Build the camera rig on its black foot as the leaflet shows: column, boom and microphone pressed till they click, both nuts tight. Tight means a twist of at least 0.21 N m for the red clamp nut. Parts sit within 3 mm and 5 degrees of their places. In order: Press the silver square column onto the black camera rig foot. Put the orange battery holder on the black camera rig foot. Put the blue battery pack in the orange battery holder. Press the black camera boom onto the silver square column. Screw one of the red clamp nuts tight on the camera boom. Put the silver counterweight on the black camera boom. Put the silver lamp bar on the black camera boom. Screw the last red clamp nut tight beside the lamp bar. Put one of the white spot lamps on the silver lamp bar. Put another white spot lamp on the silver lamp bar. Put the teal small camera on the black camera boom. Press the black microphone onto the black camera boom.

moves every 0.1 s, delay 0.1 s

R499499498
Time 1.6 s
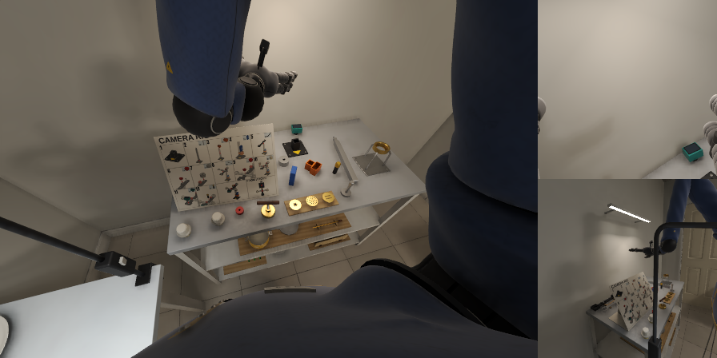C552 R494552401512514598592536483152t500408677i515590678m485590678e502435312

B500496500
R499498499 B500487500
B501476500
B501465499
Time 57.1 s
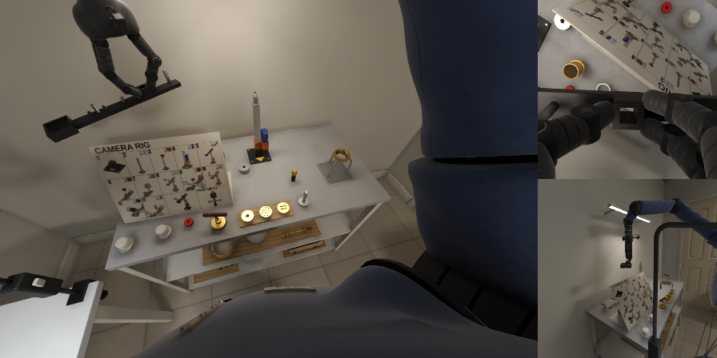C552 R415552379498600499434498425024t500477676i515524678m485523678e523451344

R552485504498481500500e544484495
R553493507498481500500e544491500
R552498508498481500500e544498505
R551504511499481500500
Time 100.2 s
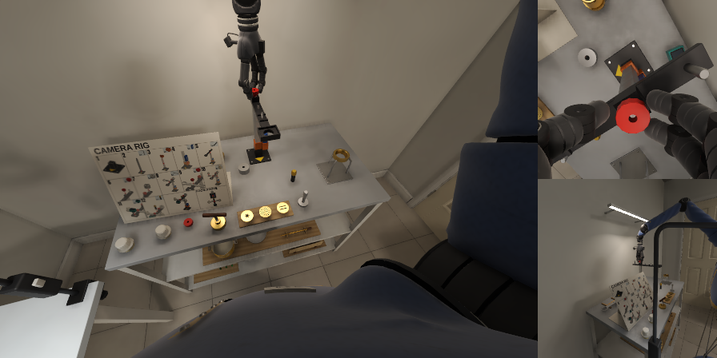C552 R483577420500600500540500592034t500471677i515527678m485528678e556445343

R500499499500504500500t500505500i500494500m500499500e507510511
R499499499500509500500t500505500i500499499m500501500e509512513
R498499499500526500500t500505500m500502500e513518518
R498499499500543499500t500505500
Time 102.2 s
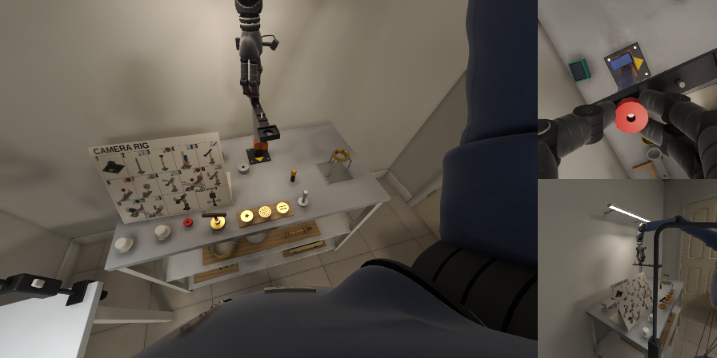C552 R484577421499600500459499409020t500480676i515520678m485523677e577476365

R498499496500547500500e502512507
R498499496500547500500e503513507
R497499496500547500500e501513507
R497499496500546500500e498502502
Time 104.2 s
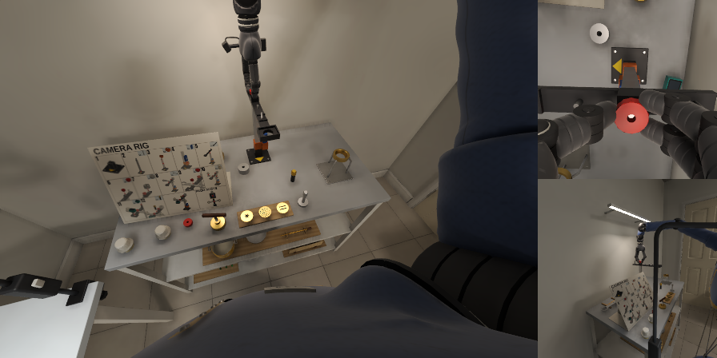C552 R484577420500600500477500597022t500479676i515521678m485524678e578478367

R498498498500461500500t500498500i500502500m500502500
R499498499500452500500t500497500i500503500m500503500e496491495
R500498499500451500500t500494500i500506500m500504500
R500499500500451500500t500494500m500504500e495490494
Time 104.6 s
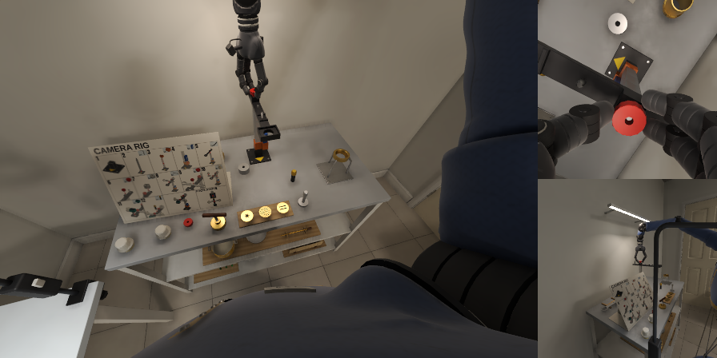C552 R484577420500600500423500563030t500474677i515525678m485527678e577474365

R500499500499452500500m500501500
R500498500499452500500t500499500m500499500e494489494
R499498500500452500500m500498500
R499498500500452500500e493489493
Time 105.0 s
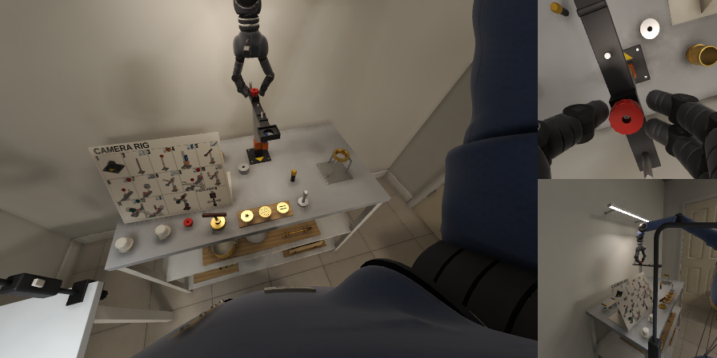C552 R484577420500600500401500486035t500470677i515528678m485528678e574468361

R499499500500452500500
R499498500500452500500e492488493
R499498500500451500500
R499498500500450500500e490488492
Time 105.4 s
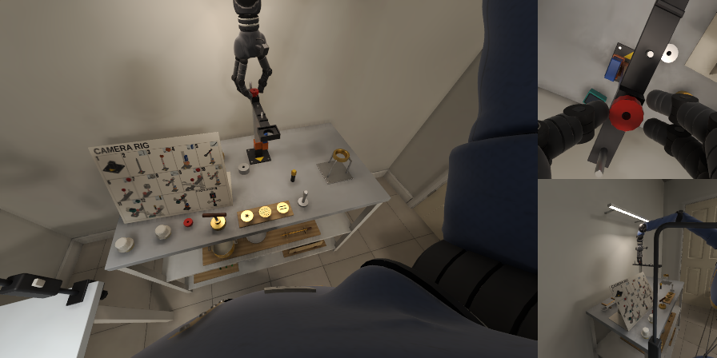C552 R484578421500600500430500429035t500471677i515528678m485527678e571463358

R498498499500450500500
R498498499500450500500e489487490
R499498499500449500500
R498498498500449500500
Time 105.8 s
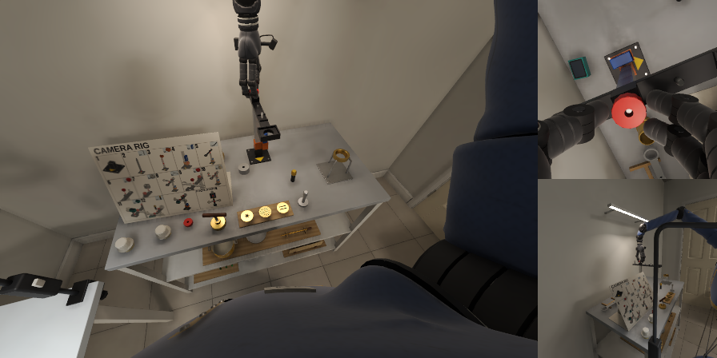C552 R483577421500600500499500400035t500471677i515528678m485527678e566456353

R498498498500450500500e487488490
R498499498500450500500
R498498498500449500500e485487488
R499498498499448500500
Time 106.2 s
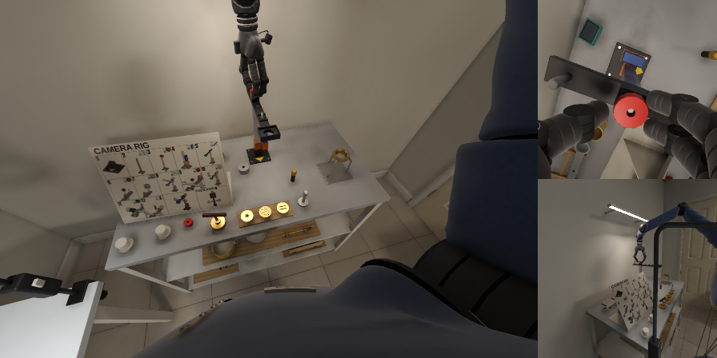C552 R483577421501600500576499435035t500471677i515528678m485527678e559449347

R499498498499449500500
R499498498500450501500
R499498497500452501500e496496496
R500498497500452500500e500501501
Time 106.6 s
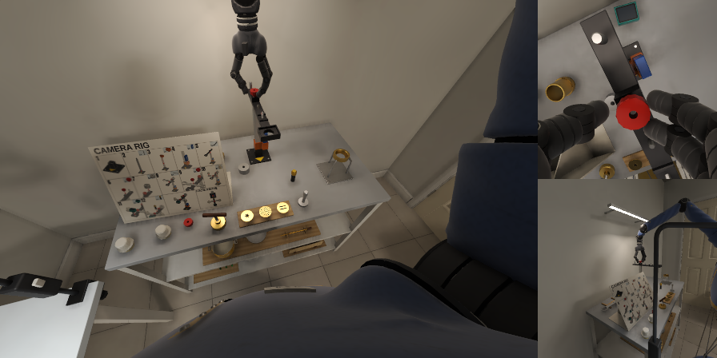C552 R483577420500600500600500505035t500471677i515528678m485527678e555445342

R500499498500452500500e501503503
R499499498500452500500e500503503
R499499497500452500500e500502503
R500499497499453500500e500502503
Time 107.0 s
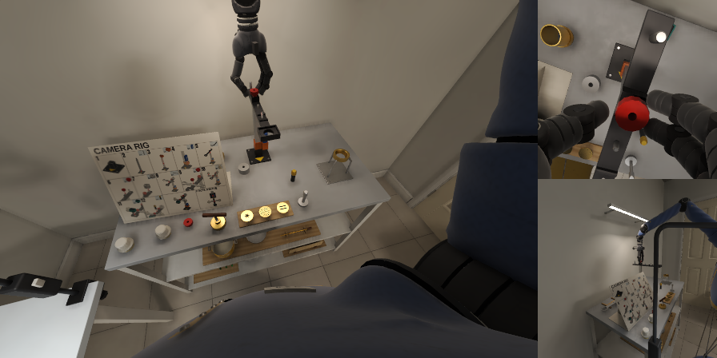C552 R483577420500600500577500564035t500471677i515528678m485527678e555445342

R500498498499455500500e500503503
R500498498500468500500e500503503
R499498498500487500500
hold
